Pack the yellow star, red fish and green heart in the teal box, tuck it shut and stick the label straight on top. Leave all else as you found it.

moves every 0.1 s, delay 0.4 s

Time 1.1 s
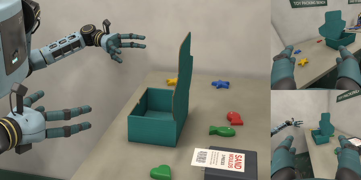C523 R461591444554507584584503446112t519434631i519566631m481566631r481434631e381627439 L495606608576507435435520426112t519566631i519434631m481434631r481566631e387623612

hold
R499498500 L500498500
R499492500e500492500 L500492500e500492500
R500484500e500484500 L500483500e500484500
R500474500e501476499 L499474500e500475500
R500467500e501471497 L499467500e500471502
R499466500e501470498 L499466500e500470501
R499466500e501470498 L499466500e500470501
R499469500e500470500 L500469500e500470500
R500469500e500470500 L500469500e500470500
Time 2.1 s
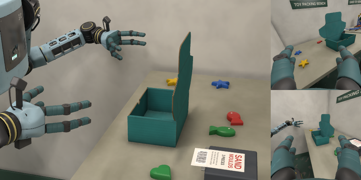C523 R461586444554507584584503446112t519434631i519566631m481566631r481434631e381621439 L495601608576507435435520426112t519566631i519434631m481434631r481566631e387617612

R500470499e500470500 L500470500e500470500
R500471499e500470501 L499470499e500470500
R499470499e500470500 L499470499e500470500
R499472500e499471502 L499472499e500471499
R499478500e498472504 L500478500e499472498
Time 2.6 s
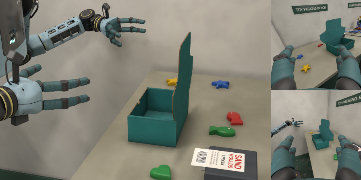C523 R461574444554507584584503446112t519434631i519566631m481566631r481434631e382610438 L495589609576507435435519426112t519566631i519434631m481434631r481566631e387605612

Re498480504 L500486500e500481498
R500494500
hold
R500498500
hold
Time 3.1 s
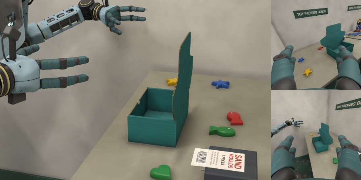C523 R461563444554507584584503446112t519434631i519566631m481566631r481434631e381599439 L495579608576507435435520426112t519566631i519434631m481434631r481566631e387595612

hold
hold
B500500499
B504502490
B512505473
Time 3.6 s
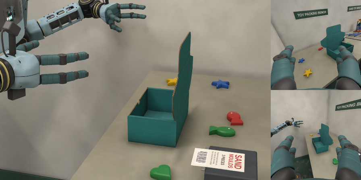C523 R461562444554507584584503446112t519434631i519566631m481566631r481434631e381598439 L495578608576507435435520426112t519566631i519434631m481434631r481566631e387594612

B520508454
B525509441
B527510437
B526510441
B520508452
B512505470
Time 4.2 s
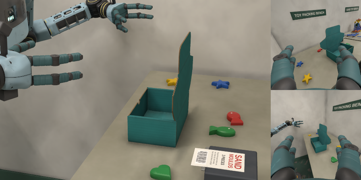C523 R458562439561507579579503439112t519434631i519566631m481566631r481434631e379598443 L507577600570507429429520432112t519566631i519434631m481434631r481566631e404594614

L496498500
hold
hold
hold
hold
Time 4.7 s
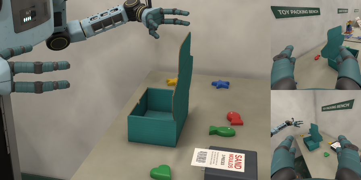C523 R456563432573507568568503426112t519434631i519566631m481566631r481434631e377598448 L531578583557507418419519445112t519566631i519434631m481434631r481566631e426594613

hold
hold
hold
hold
R500499500501500500500
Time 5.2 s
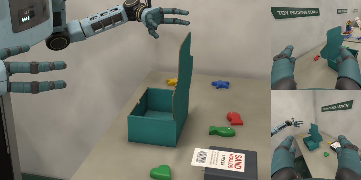C523 R455562432573507568568503427112t519434631i519566631m481566631r481434631e377598448 L530578583557507418419519445112t519566631i519434631m481434631r481566631e426594613

R503497501503500501500
R507494501507501502500
R512490502512501503500
R517486503518501504500
R522481504524501506500
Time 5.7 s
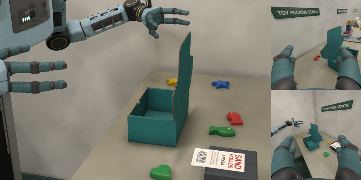C523 R455562432573507568568504427112t519434631i519566631m481566631r481434631e377598448 L529578583557507418419520445112t519566631i519434631m481434631r481566631e426594613

R527477506530500508500
R530472507536499510500e509501492
R533468508542497512500e510501491
R536465508548495514500e511501490
R538463509553492517500
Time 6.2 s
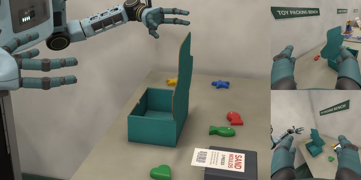C523 R462557434574496568566525430112t519434631i519566631m481566631r481434631e379599446 L529578583557507418419520445112t519566631i519434631m481434631r481566631e426594613

R540462509559488520500
R542462510564484522500
R543464510569480525500
R544467510573475528500
R545472510577471530500e518499488
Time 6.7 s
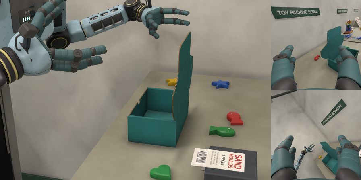C523 R476543437572470563560572465112t519434631i519566631m481566631r481434631e384599442 L530578583557507418419520445112t519566631i519434631m481434631r481566631e426594613

R546479511580467532500e518499488
R547488512583464534500e519499488
R548498514586462534500e518497487
R547508514589462535500e518496485
R546515513591463534500
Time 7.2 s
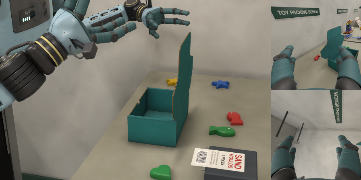C523 R493530440571445544525578558112t519434631i519566631m481566631r481434631e391599436 L530578583557507418419520445112t519566631i519434631m481434631r481566631e426594613

R543521509593465532500e520493481
R540525504595468530500e523490479
R536531500597473528500e524488477
R531537498597479527500e525485476
R526546499596486526500e525484475
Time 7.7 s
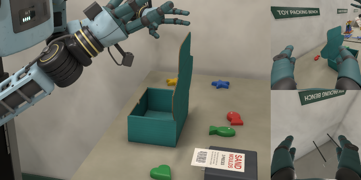C523 R512532445582445515467475591112t519434631i519566631m481566631r481434631e399598432 L530578583557507418419519445112t519566631i519434631m481434631r481566631e426594613

R519554500593493526500e525482476
R511561501589501525500e524481477
R502565500584509525500e523479476
R493568496579517527500e523475474
R486565489570522530500e522468469
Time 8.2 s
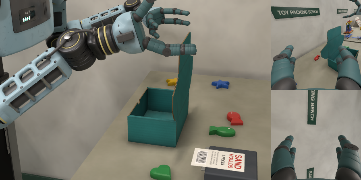C523 R524546444597478488477403490112t519434631i519566631m481566631r481434631e408593424 L530578583557507418419519445112t519566631i519434631m481434631r481566631e426594613

R480555483558523532500e519462467
R476540479545521532500e515458467
R473526479535518530500e511458470
R470515481528515528500e507460474
R468507483523514526500e504462477
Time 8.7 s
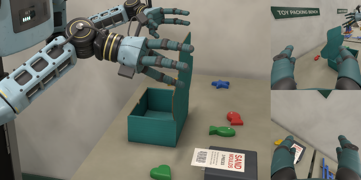C523 R523572442591534476494453412112t519434631i519566631m481566631r481434631e416584414 L530578583557507418419519445112t519566631i519434631m481434631r481566631e426594613

R467501485520513524500e501465480
R467498487518512522500e500468484
R468495489516511520500e498472487
R470493492513510517500e497476489
R473492494511508514500e497480492
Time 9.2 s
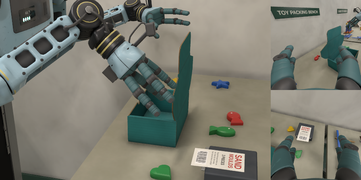C523 R512580435566572479485486402112t519434631i519566631m481566631r481434631e418568404 L530578583557507418419519445112t519566631i519434631m481434631r481566631e426594613

R477493496508507512500e497484493
R482494497506505509500
R488495498504504506500
R492497499503502504500
hold
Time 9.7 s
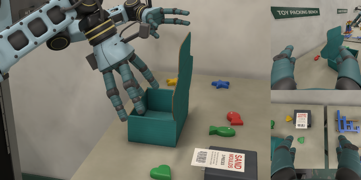C523 R501579431546588486474498403112t519434631i519566631m481566631r481434631e417559399 L530578583557507418419519445112t519566631i519434631m481434631r481566631e426594613

hold
R499499500
hold
hold
hold
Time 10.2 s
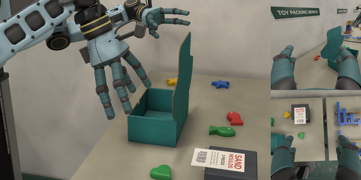C523 R497578431540591488471500404112t519434631i519566631m481566631r481434631e417557399 L530578583557507418419519445112t519566631i519434631m481434631r481566631e426594613

hold
hold
R498499500
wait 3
L499500500t500499500i500501500m500501500r500499500
L499504503501497503500t500497501i500505502m500505502r500495502
L500509505502494506500t500493502i500510503m500510503r500490503
L501515509503490510500t500499501i500502501m500502501r500498501
L501520511504487513500t500497501i500505501m500505501r500495501
L502524513505484515500t500499499i500500498m500500498r500500498
L502525514505482516500t500493499
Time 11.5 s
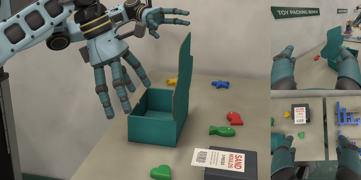C523 R497578431540591488471500404112t519434631i519566631m481566631r481434631e417557399 L530578584558508419419519444112t519564631i519436632m481436632r481564632e425593613

L502525514505482517500t500499498i500500498m500500498r500500498
L502525514505482517500t500498499i500502499m500502499r500498499
L502525514505482517500t500497500i500504500m500504500r500496500
L502525513506482517500t500495500i500505500m500505500r500495500
L502524514506482517500t500495500i500505500m500505500r500495500
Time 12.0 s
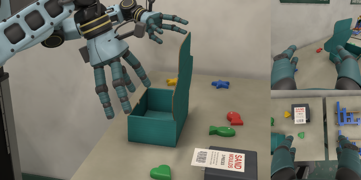C523 R497578431540591488471500404112t519434631i519566631m481566631r481434631e417557398 L531587588569523432428508431101t519558632i519441632m481441632r481559632e418590615

L502524513506482517500t500496500i500504500m500504500r500496500
L502524513505481517500t500496500i500504500m500504500r500496500
L503524513505481517500t500495500i500504500m500504500r500496500
L503524514505481517500i500504500m500504500r500496500
L503524514506482518500t500496500i500510500m500510500r500490500
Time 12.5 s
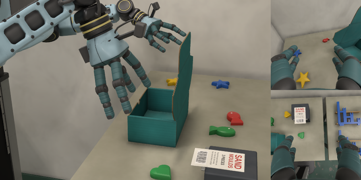C523 R497578431540591488471500404112t519434631i519566631m481566631r481434631e417557399 L532597594575544451446499416091t519553631i519446631m481446631r481554631e416586619

L503524514506482518500t500495500i500505500m500505500r500496500
L504524514506481518500i500509500m500509500r500491500
L504525514506481517500t500495500i500504500m500504500r500496500
L504525515505481517500t500495500i500504500m500504500r500496500e526503504
L503525514505482517500t500495500i500505500m500505500r500496500
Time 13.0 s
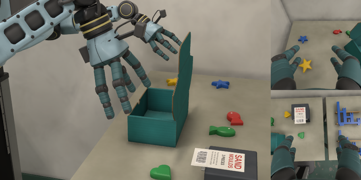C523 R497578431540591488471500404112t519434631i519566631m481566631r481434631e417557399 L533607599572564472468495406078t519547631i519453631m481453631r481547631e420586621

L503524514505483516500t500495500r500496500
L503521512505486514500t500495500i500505500m500505500r500495500
L502516510504489511500t500495500i500505500m500505500r500495500
L501510506t500499500i500501500m500501500r500499500
L500505504501496503500t500496499i500507499m500507499r500493499
